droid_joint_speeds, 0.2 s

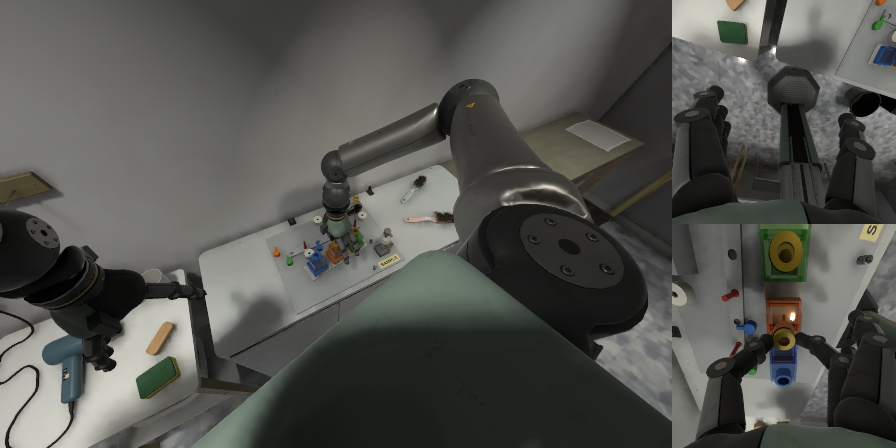R joints 89 55 -121 106 -60 -9 -43, 450 -323 119, -1 0 -100, -100 -3 1, 22, tips 0 -21 144, 23 78 145, 0 19 146, -23 78 145. L joints 122 33 -107 131 -73 21 -83, 391 124 381, 0 0 -100, 0 -100 0, 126, tips 0 76 145, 23 -74 147, 0 -74 147, -23 -74 147. Torso joints 882. Base. Head -39 53. Camera 113 -48 801, 46 -38 -80, -63 -78 0

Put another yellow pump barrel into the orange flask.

[0.00, 0.00, 0.00, 0.00, 0.00, 0.00, 0.00, 0.77, 0.000, -0.032, 0.000, 0.000, 0.027, -0.012, 0.000, 0.025, 0.001, 0.000, 0.028, -0.015, 0.00, 0.00, 0.00, 0.00, 0.00, 0.00, 0.00, 0.00, 0.000, 0.000, 0.000, 0.000, 0.000, 0.000, 0.000, 0.000, 0.000, 0.000, 0.000, 0.000, 0.000, 0.000, 0.000, 0.00, 0.00, 0.00]
